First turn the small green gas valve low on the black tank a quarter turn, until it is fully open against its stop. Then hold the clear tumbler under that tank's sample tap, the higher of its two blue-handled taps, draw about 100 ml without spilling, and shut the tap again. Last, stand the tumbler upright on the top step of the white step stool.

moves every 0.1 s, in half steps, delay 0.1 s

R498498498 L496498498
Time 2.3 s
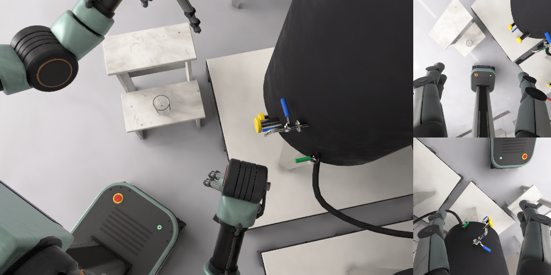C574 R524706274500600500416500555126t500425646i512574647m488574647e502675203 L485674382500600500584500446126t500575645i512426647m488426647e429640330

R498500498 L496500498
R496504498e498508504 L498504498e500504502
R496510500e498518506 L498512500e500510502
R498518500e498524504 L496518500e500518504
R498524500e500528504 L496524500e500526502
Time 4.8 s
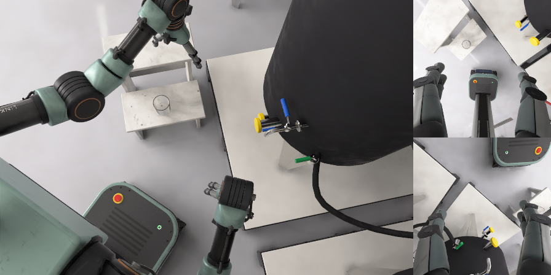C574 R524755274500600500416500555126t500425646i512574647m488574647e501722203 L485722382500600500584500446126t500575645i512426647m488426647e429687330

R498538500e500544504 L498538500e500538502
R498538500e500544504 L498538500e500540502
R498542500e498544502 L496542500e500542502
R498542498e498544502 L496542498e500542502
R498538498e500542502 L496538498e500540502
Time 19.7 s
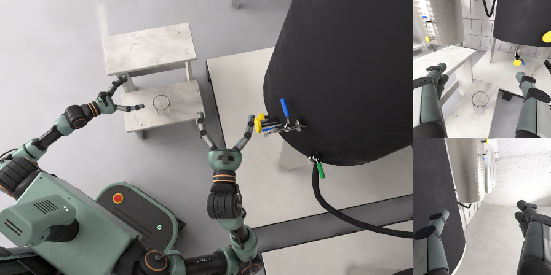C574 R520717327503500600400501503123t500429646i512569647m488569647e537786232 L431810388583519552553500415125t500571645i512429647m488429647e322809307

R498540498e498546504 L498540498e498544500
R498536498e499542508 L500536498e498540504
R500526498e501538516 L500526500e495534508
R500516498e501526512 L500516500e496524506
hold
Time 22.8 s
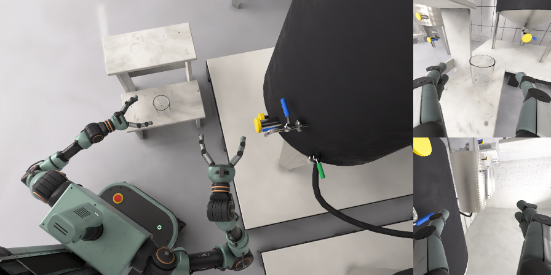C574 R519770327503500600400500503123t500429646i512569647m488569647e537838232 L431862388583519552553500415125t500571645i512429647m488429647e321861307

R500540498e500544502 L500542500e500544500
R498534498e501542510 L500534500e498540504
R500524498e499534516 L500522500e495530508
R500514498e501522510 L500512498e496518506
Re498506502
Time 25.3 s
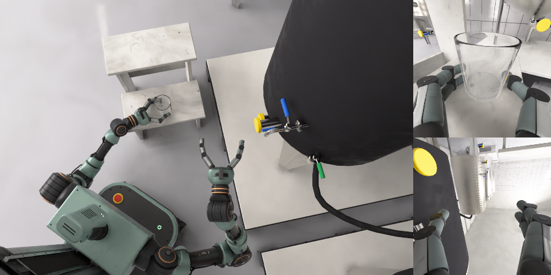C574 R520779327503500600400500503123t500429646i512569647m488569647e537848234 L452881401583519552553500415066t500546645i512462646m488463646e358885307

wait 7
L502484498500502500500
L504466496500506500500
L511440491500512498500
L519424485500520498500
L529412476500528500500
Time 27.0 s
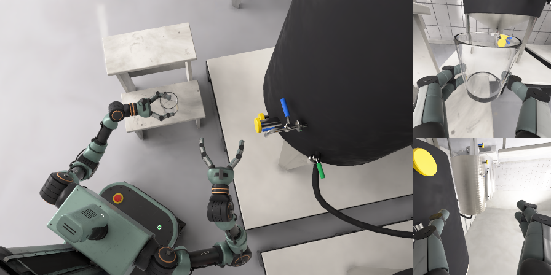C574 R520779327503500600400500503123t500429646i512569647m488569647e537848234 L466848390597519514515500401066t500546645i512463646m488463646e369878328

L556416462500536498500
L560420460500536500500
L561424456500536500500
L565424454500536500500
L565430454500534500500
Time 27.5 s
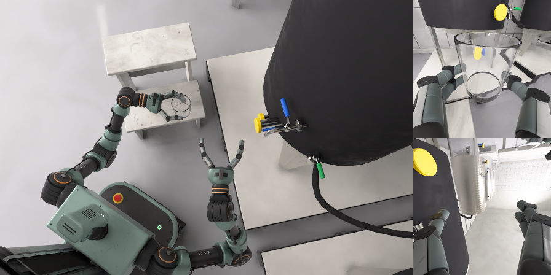C574 R520779327503500600400500503123t500429646i512569647m488569647e537848234 L482828378596519482482500402066t500546645i512463646m488463646e392867338

L569432452500534500500
L569436452500532500500
L573436447500532500500
L571438445500532500500
L571438443500534500500
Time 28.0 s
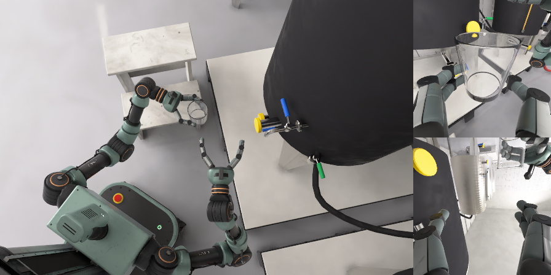C574 R520779327503500600400500503123t500429646i512569647m488569647e537848234 L501811364587519454453500412066t500546645i512463646m488463646e414850341

L566440442500532500500
L564440440500530498500
L558440442500528498500
L551442447502524500500
L534456460502518500500
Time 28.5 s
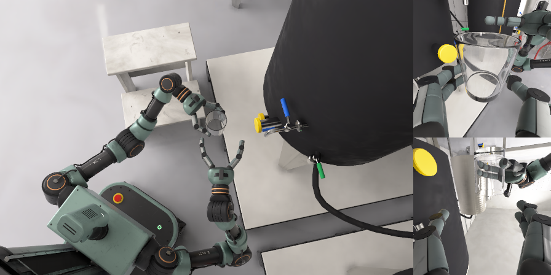C574 R520779327503500600400500503123t500429646i512569647m488569647e537848234 L517797349571519432431500428066t500546645i512463646m488463646e428827341

L522466471500512500500
L509482485
hold
L498496500500500498500
hold
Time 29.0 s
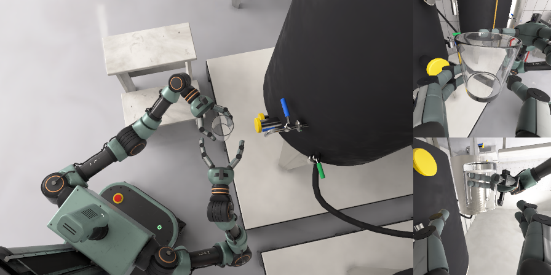C574 R520779327503500600400500503123t500429646i512569647m488569647e537848234 L521792345567519428427500432066t500546645i512463646m488463646e430820340

hold
hold
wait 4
R499496510t500509500i500492500m500493500
R500496524t500513500i500489500m500489500
R501498542i500489499m500490499
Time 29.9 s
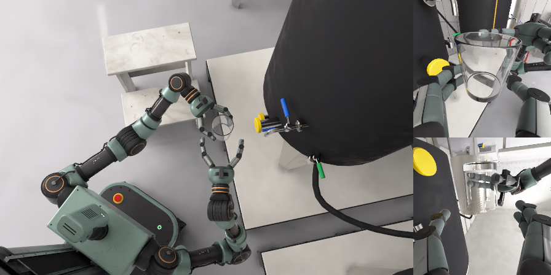C574 R520779329503500600400500503108t500437646i512562647m488562647e534850241 L521792345567519428427500432066t500546645i512463646m488463646e430820340

R499498552t500507499i500489499m500490499
R498498560t500504500i500489500m500490500
R498496564t500504500i500487500m500488500
R500496560t500506500i500487500m500488500
R499496550t500508500i500488500m500489500
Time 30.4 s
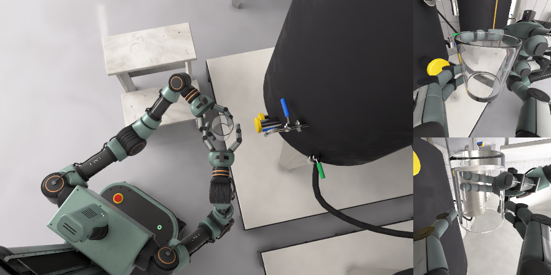C574 R520779345503500600400500503081t500447646i512544646m488546647e517855267 L521792345567519428427500432066t500546645i512463646m488463646e430820340

R500498536t500509500i500488500m500488500
R500498526t500509500i500488500m500488500
Rt500509500i500488500m500488500
Rt500509500i500488500m500488500
R498498498t500512500i500488500m500488500
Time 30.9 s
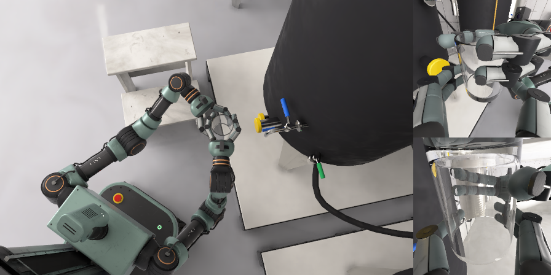C574 R520779351503500600400500503051t500459646i512527647m488528647e512855273 L520792345567519428427500432066t500546645i512463646m488463646e430820340

Rt500503499i500498499m500498499
R498498500t500512498i500492497m500493497
Rt500521495i500486495m500487495
Rt500523495i500484495m500485495
Rt500523495i500482495m500483496
Ri500482495m500483496 L498496500
hold
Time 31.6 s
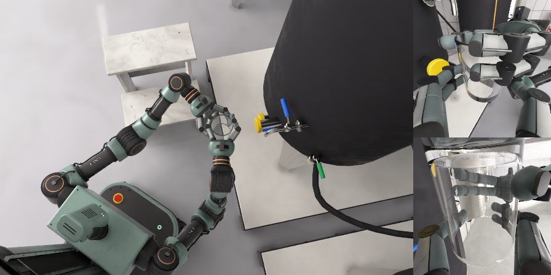C574 R520779351503500600400500503043t500465644i512525646m488525646e511855273 L520792345567519428426501432066t500546645i512463646m488464646e430820340

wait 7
Rt500520496i500481495m500513501
Rm500516502
Rm500516502
Ri500479494m500516500 Li500518497m500518497
Rm500516499
Rm500516499
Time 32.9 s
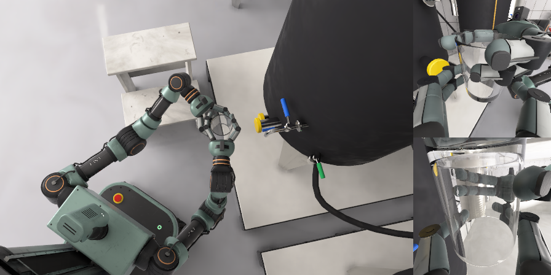C574 R520779351503500600400500503053t500467644i512526646m488548647e512855273 L520792345567519428426501432066t500547645i512463646m488464646e430820340

Rm500516498
Rm500516497
Rm500516496
Rm500516495
Rm500516494
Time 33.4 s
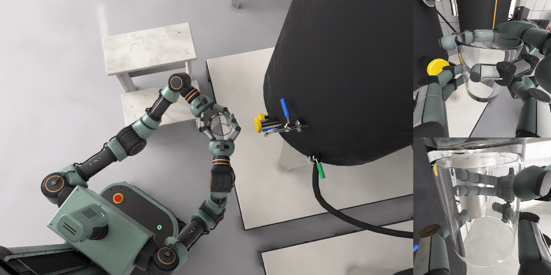C574 R520779351503500600400500503065t500467644i512526646m488573643e512855273 L520792345567519428426501432066t500547645i512463646m488464646e430820340

hold
Lt500481498i500513499m500513498
Lt500494500i500505500m500505500
Lt500501500i500499500m500499500
Lt500502500i500498500m500498500
Lt500502500i500496500m500496500
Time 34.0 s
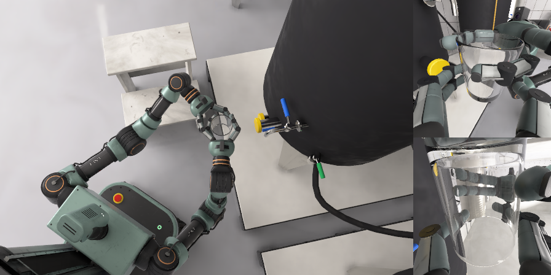C574 R520779351503500600400501503070t500467644i512526646m488583639e511855273 L520792345567519428427501432070t500550645i512462646m488463647e430820340

Lt500503500i500495500m500495500
Lt500510500i500485500m500484500
Lt500518500i500478500m500478500
Lt500521500i500475500m500475500
Lt500513500i500485500m500482500
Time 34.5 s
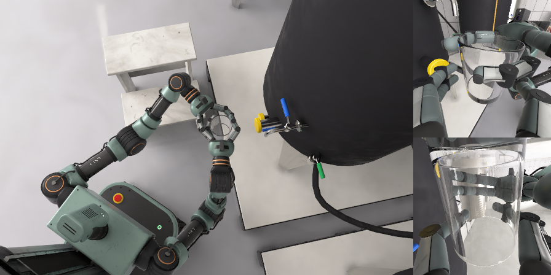C574 R520779351503500600400500503070t500468644i512527646m488583639e511855273 L520792345567519428427500432111t500568646i512439647m488440647e430820340

Lt500504500i500490500
Lt500501500
Lt500500499
L498498498t500499500
hold
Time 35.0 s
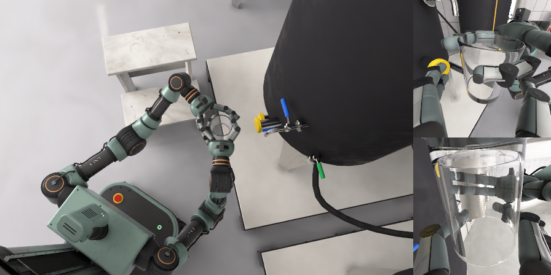C574 R520779351503500600400500503070t500468644i512527646m488583639e511855273 L520792345567519428427500432125t500572645i512429647m488430647e430820340

hold
L498498500
L492498504
L487498511
L479498519
L474498526
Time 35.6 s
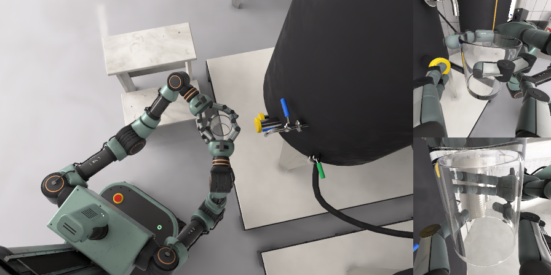C574 R520779351503500600400500503070t500468644i512527646m488583639e511855273 L518792347567519428427500432125t500572646i512429647m488430647e429820342

L462498538
L451498549
L442498560
L438496564
L438496566
